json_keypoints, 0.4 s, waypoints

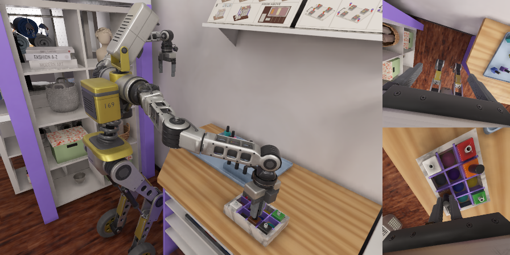R 92 -758 77, 0 0 -100, 97 -22 0, 16. L 391 101 334, 0 0 -100, 0 -100 0, 110. Base. Camera -453 -981 628, 64 64 -43, 72 -69 5
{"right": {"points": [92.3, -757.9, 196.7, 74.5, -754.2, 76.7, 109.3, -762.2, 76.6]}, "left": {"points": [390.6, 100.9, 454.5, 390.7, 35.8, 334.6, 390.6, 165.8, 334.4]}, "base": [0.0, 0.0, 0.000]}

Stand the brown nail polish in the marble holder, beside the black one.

{"right": {"points": [92.3, -758.3, 195.7, 67.1, -752.7, 75.8, 116.6, -764.1, 75.6]}, "left": {"points": [390.6, 100.8, 454.5, 390.7, 35.7, 334.5, 390.7, 165.7, 334.4]}, "base": [-0.2, 0.0, 0.000]}
